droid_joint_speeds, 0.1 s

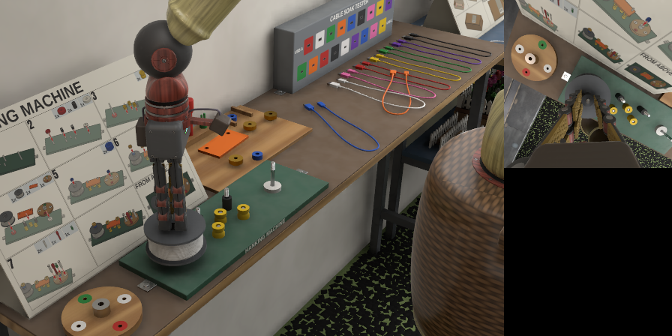R joints -41 20 29 87 -1 43 12, 476 392 103, 0 -1 -100, 49 -87 1, 24. Torso joints 254. Base. Camera -178 1136 761, 48 -71 -51, -83 -56 0

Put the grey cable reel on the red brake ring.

[-0.01, 0.06, 0.03, -0.02, 0.00, -0.06, 0.01, 1.00, 0.000, 0.000, 0.000, 0.00]
